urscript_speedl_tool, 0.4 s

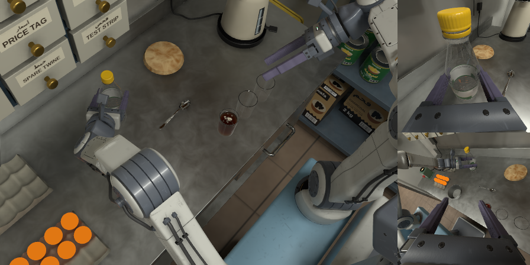R 217 674 528, -72 67 -16, 24 46 86, 75. L -162 905 587, 5 42 90, 100 0 -6, 61. Camera 1929, 7 88 46, 100 -8 0

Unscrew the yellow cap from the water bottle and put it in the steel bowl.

speedl(in_tool([0.101, -0.034, 0.133, -0.23, -0.53, -0.33]), a=5) # right
rq_move(42) # right
speedl(in_tool([-0.030, 0.153, -0.064, -0.17, 0.01, 0.09]), a=5) # left
rq_move(92) # left
